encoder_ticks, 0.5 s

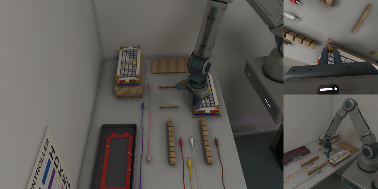R joints 16 36 29 126 -40 27 -157, 454 57 66, 0 0 -100, 37 -93 0, 14. Torso joints 552. Base. Camera 739 930 980, -4 -73 -68, -99 12 -7
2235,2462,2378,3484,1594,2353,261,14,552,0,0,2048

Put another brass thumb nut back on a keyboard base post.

2225,2467,2368,3483,1593,2346,280,0,552,0,0,2048
